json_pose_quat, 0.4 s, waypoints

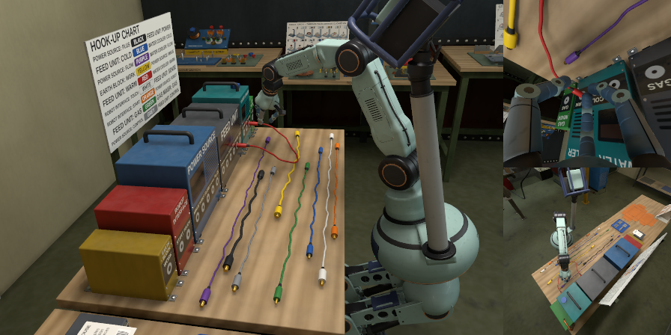R 479 -335 124, 28 -35 -89, 92 36 15, 21, tips 0 -36 146, 9 5 147, -8 5 146. Base. Camera 200 1225 719, 19 -87 -46, -98 -18 -5
{"arm": {"position": [0.479, -0.335, 0.124], "rotation": [0.221, 0.561, 0.795, -0.063], "gripper": 0.021, "thumb": [0.000, -0.036, 0.146], "index": [0.009, 0.005, 0.147], "middle": [-0.008, 0.005, 0.146]}, "base": [0.000, 0.000, 0.000]}

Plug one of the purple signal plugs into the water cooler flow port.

{"arm": {"position": [0.477, -0.371, 0.107], "rotation": [0.206, 0.667, 0.710, -0.093], "gripper": 0.022, "thumb": [0.000, -0.036, 0.147], "middle": [-0.009, 0.005, 0.146]}}
